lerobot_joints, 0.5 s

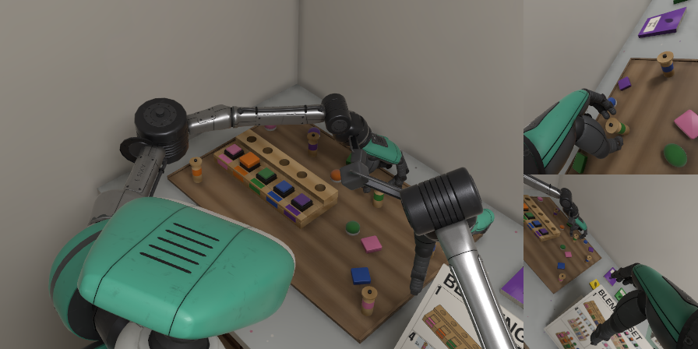R joints 144 49 -73 108 -74 96 -138, 418 -112 360, 0 -1 -100, 91 42 0, 96, tips 15 -12 123, 21 106 124, 4 106 125, -13 107 122, -28 104 102. L joints 120 50 -106 80 97 -51 5, 679 236 64, 0 0 -100, -91 42 1, 40, tips 15 -19 124, 24 -74 125, 6 -74 125, -10 -42 61, -22 -41 55. Torso joints 141. Base. Camera -60 -443 1009, 40 61 -68, 83 -56 -2
{"right_j1.pos": 144.4, "right_j2.pos": 49.2, "right_j3.pos": -72.9, "right_j4.pos": 107.9, "right_j5.pos": -73.5, "right_j6.pos": 96.1, "right_j7.pos": -138.0, "right_grip.pos": 100, "right_thumb_x.pos": 14.9, "right_thumb_y.pos": -12.0, "right_thumb_z.pos": 123.1, "right_index_x.pos": 21.1, "right_index_y.pos": 105.6, "right_index_z.pos": 124.2, "right_middle_x.pos": 3.9, "right_middle_y.pos": 106.3, "right_middle_z.pos": 125.3, "right_ring_x.pos": -12.5, "right_ring_y.pos": 106.7, "right_ring_z.pos": 121.6, "right_little_x.pos": -28.1, "right_little_y.pos": 104.4, "right_little_z.pos": 102.2, "left_j1.pos": 120.3, "left_j2.pos": 49.8, "left_j3.pos": -106.2, "left_j4.pos": 80.4, "left_j5.pos": 97.1, "left_j6.pos": -50.5, "left_j7.pos": 5.1, "left_grip.pos": 41, "left_thumb_x.pos": 14.8, "left_thumb_y.pos": -19.4, "left_thumb_z.pos": 124.2, "left_index_x.pos": 24.1, "left_index_y.pos": -74.0, "left_index_z.pos": 125.0, "left_middle_x.pos": 6.1, "left_middle_y.pos": -74.3, "left_middle_z.pos": 124.7, "left_ring_x.pos": -9.7, "left_ring_y.pos": -42.3, "left_ring_z.pos": 60.6, "left_little_x.pos": -22.0, "left_little_y.pos": -40.6, "left_little_z.pos": 55.1, "t1.pos": 140.7, "forward.pos": 0.0, "left.pos": 0.0, "turn_left.pos": 0.0}

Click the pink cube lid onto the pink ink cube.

{"right_j1.pos": 144.3, "right_j2.pos": 49.3, "right_j3.pos": -73.0, "right_j4.pos": 108.1, "right_j5.pos": -73.6, "right_j6.pos": 95.9, "right_j7.pos": -138.0, "right_grip.pos": 100, "right_thumb_x.pos": 14.9, "right_thumb_y.pos": -12.0, "right_thumb_z.pos": 123.1, "right_index_x.pos": 21.1, "right_index_y.pos": 105.6, "right_index_z.pos": 124.3, "right_middle_x.pos": 3.9, "right_middle_y.pos": 106.3, "right_middle_z.pos": 125.3, "right_ring_x.pos": -12.6, "right_ring_y.pos": 106.7, "right_ring_z.pos": 121.6, "right_little_x.pos": -28.2, "right_little_y.pos": 104.3, "right_little_z.pos": 102.2, "left_j1.pos": 125.7, "left_j2.pos": 51.3, "left_j3.pos": -107.7, "left_j4.pos": 88.4, "left_j5.pos": 93.7, "left_j6.pos": -52.9, "left_j7.pos": 14.8, "left_grip.pos": 54, "left_thumb_x.pos": 14.8, "left_thumb_y.pos": -13.5, "left_thumb_z.pos": 124.1, "left_index_x.pos": 24.2, "left_index_y.pos": -79.8, "left_index_z.pos": 125.1, "left_middle_x.pos": 6.0, "left_middle_y.pos": -80.6, "left_middle_z.pos": 124.8, "left_ring_x.pos": -10.2, "left_ring_y.pos": -41.6, "left_ring_z.pos": 63.8, "left_little_x.pos": -22.0, "left_little_y.pos": -40.6, "left_little_z.pos": 58.2, "t1.pos": 141.6, "forward.pos": 0.0, "left.pos": 0.0, "turn_left.pos": 0.0}
